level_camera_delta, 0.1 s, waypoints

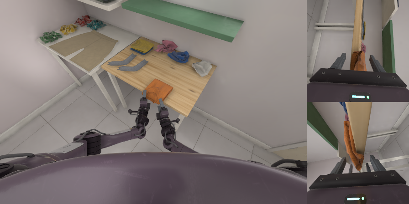R 45 680 405, -20 7 98, -6 99 -9, 74. L -63 680 480, 4 9 100, 7 -99 9, 74. Base. Head 0 58. Camera 680, 0 85 53, 100 0 0

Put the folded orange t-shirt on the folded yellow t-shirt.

R499500506500500500500 L500501505500500499501 B500500500 E499500
